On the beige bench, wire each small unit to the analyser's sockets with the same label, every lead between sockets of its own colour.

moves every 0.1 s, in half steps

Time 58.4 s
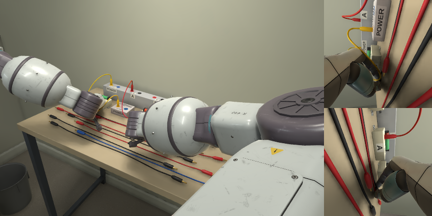C529 R541620387577560479535487593000t517547654i524576655m509554593e551532295 L420618445433561542458515410000t519451650i524425654m509446581e344537380

R503502501500500504500t505509497i502490497m500500497 L500504500497500497500m500499497
R499492494501500508500t505515495i503484495m500499496 L497494493493500494500
R491480480505500515500t505517494i503482494e533508460 L491480480490500487500
R484468463509500520500t504515495i502485495m500500496e545516443 L485466465489500481500t503493498i502511496m500499499
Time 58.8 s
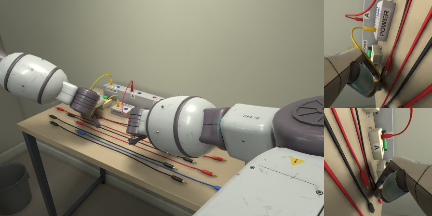C529 R540617385572566481536488592000t519549653i524573654m509553589e555533291 L419616443437567539459513410000t521452651i524427654m509445579e340536379

R479460448511502526500t503512496i501488496m500500496e551510427 L478458449487500475500t502494499i501508498
R473458438512502532500t503514496i502486496m500500496e549500417 L475458437484498468500t502493498i502510497
R471458434513502540500t504515495i503485495m500500496e550498404 L472460431480498463500t502490497i502511496
R470454437513502545500t504516495i503484495m500500496e550500395 L476454434477498458500t502489497i502513496
